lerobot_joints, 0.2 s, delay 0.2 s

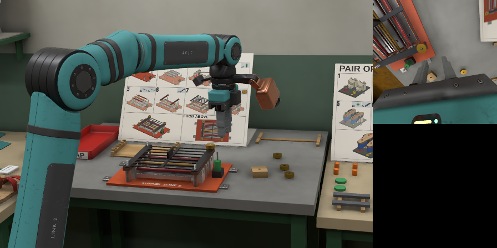R joints 5 13 85 0 82 77, 787 -58 104, 0 0 -100, 99 15 0, 34. Camera -598 -880 598, 79 54 -28, 55 -83 -4
{"j1.pos": 4.5, "j2.pos": 12.9, "j3.pos": 84.8, "j4.pos": -0.1, "j5.pos": 82.4, "j6.pos": 76.6, "grip.pos": 31}

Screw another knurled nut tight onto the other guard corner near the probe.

{"j1.pos": 8.2, "j2.pos": 19.6, "j3.pos": 75.6, "j4.pos": 0.0, "j5.pos": 84.6, "j6.pos": 23.7, "grip.pos": 34}
